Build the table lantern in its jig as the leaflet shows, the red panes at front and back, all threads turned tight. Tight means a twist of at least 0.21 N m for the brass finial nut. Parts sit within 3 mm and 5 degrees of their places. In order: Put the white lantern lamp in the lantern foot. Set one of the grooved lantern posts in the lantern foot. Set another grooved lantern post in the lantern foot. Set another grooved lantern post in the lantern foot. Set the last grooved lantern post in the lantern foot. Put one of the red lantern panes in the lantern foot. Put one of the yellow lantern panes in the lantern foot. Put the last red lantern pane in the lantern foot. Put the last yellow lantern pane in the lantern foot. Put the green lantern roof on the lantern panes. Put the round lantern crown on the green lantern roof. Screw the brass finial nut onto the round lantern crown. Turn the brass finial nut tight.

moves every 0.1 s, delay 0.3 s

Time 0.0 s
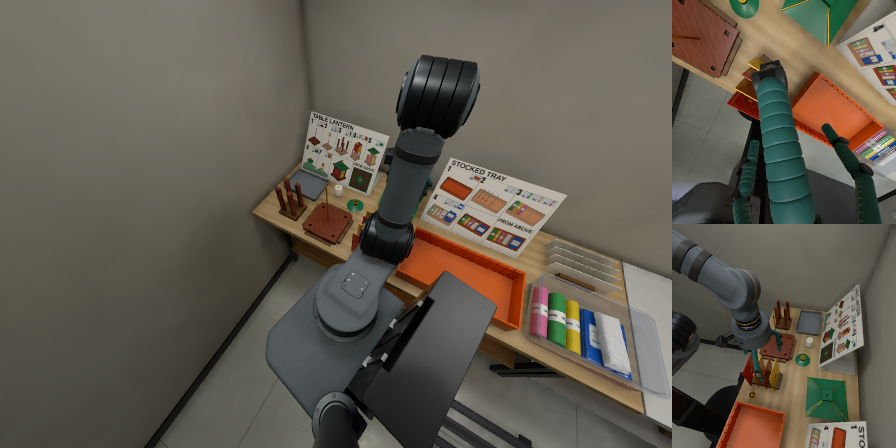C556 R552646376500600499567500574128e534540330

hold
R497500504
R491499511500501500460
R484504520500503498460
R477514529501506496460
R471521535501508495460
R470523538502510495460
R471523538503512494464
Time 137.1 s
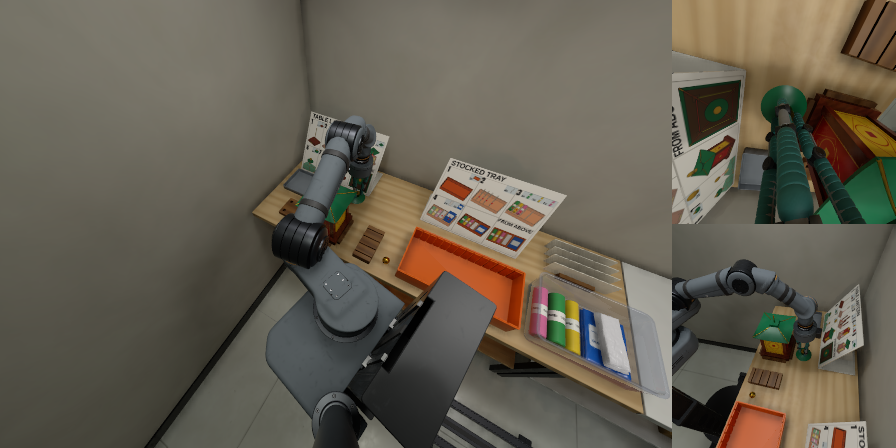C556 R525690427500600501547500412025e505589378

R498446499
R494447496
R483454486
R472462477
R465470470
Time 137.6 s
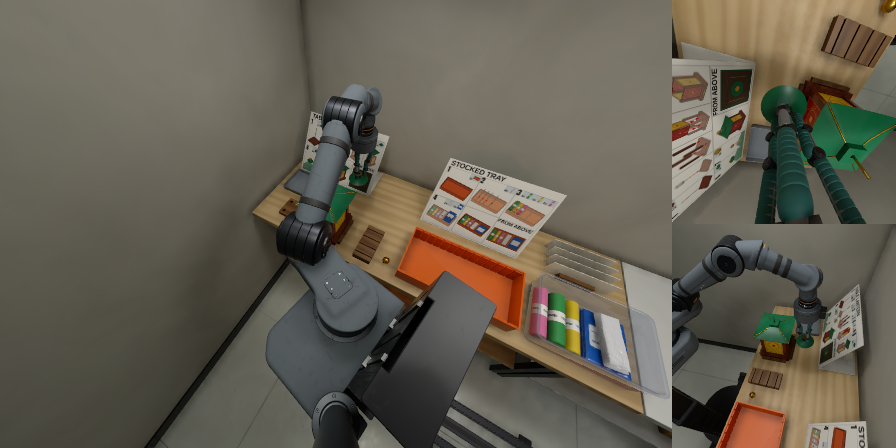C556 R524661427500600500547500412025e504572373

R462476467e470478467
R461479466
R461480466
R462481467
R465485470
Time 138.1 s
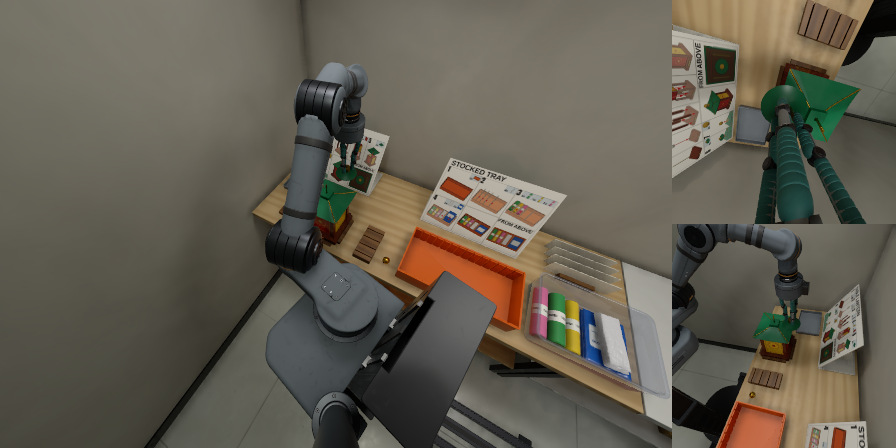C556 R506645412500600501547501412025e489558356

R476498479
R487510489
R495510497
R499504500
hold
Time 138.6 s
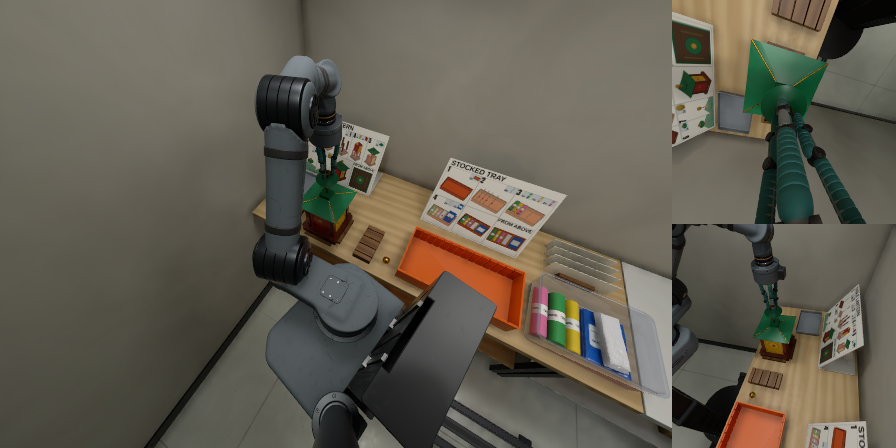C556 R492641399500600500547500412025e480551344

hold
R501505500500500501500
R501510501499500502500
R501512501
R501510501
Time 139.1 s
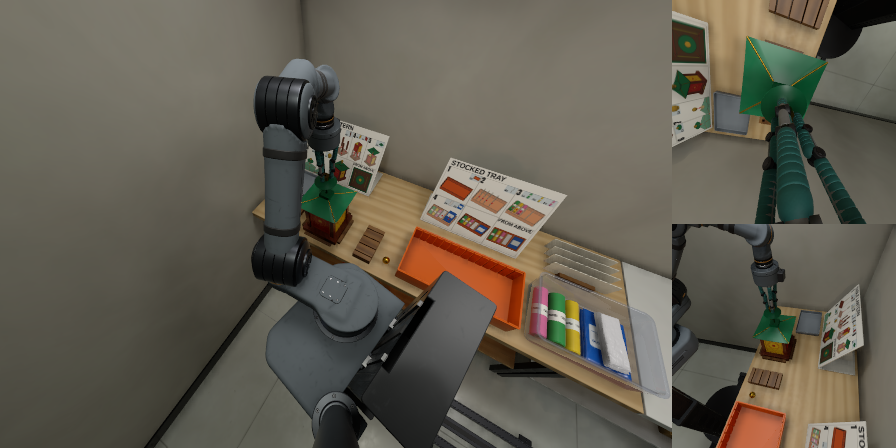C556 R491643398499600500547500412025e480552344

hold
R499501500
hold
hold
R500508500
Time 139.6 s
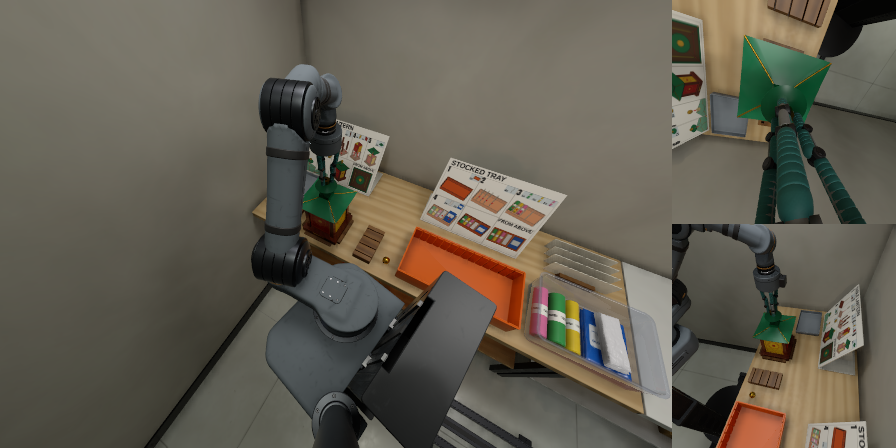C556 R491647399498600499547500412025e480553345

R500516500
R500520500
R500518500
R500514500
R500510500
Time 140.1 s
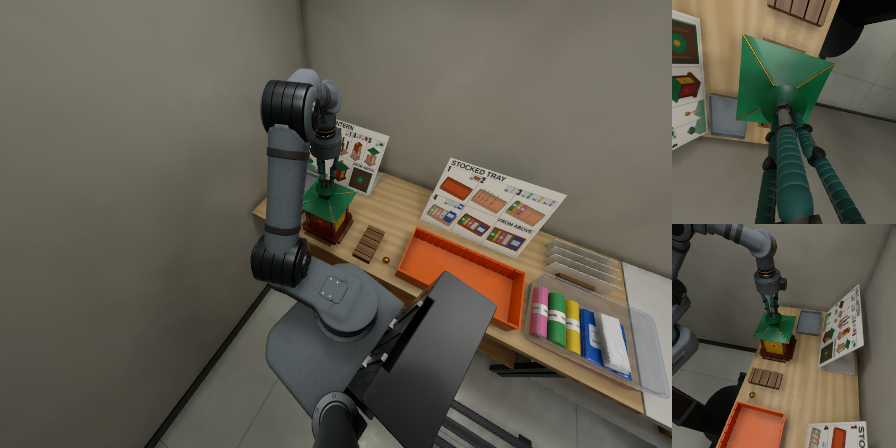C556 R491653399498600498547500412025e481555347

R500505500
hold
hold
R500501500500500500518
hold
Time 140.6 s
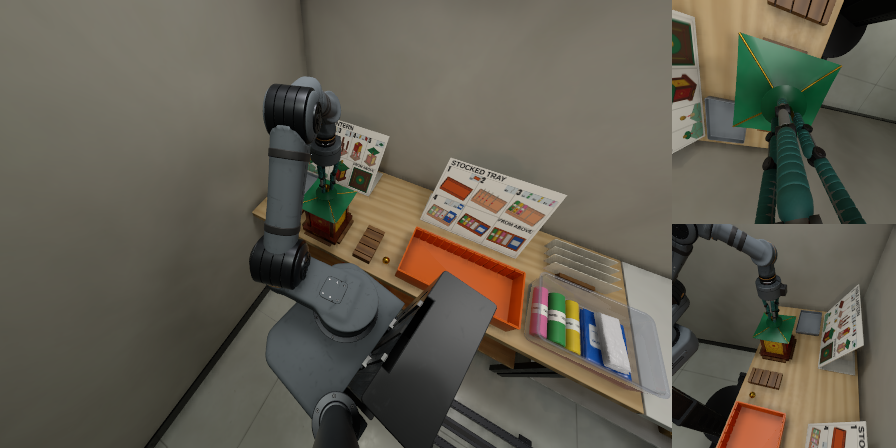C556 R491657399498600499547500412025e481557348

hold
hold
hold
hold
R500494500
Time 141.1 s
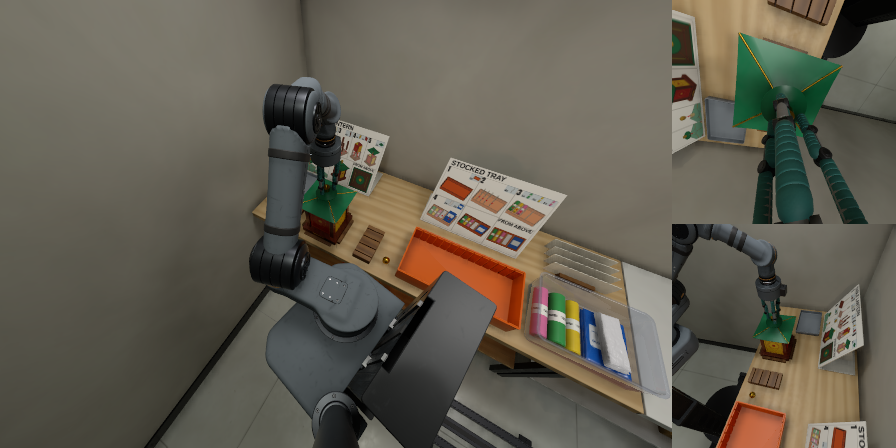C556 R491657399498600499547500412044e481557348

R500483500
R505473497500499500500
R513468490500498500500
R522477483500489500503
R531497475500475500500
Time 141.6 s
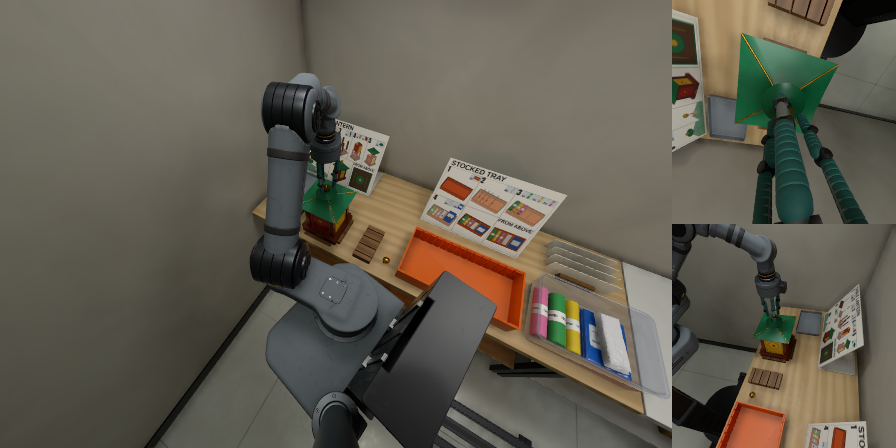C556 R492651398499600499548500412044e481554346

R538512471500465500500
R540518469500461500500
R540518469500460499500
R540518469500460499500e517501492
R540517469500460499500e519503492
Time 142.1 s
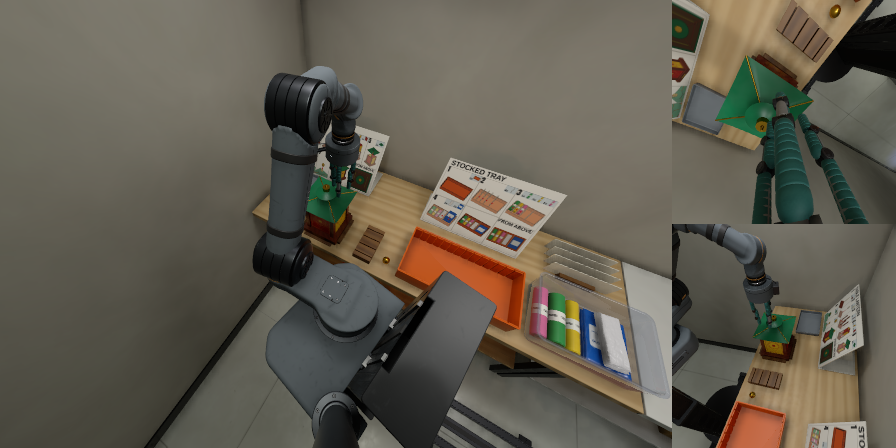C556 R509649385498600500583502444047e487549338

R539518469500460499500
R539520469500459499500
R538523470499459499500
R536527472499460498500
R533532474500460498500
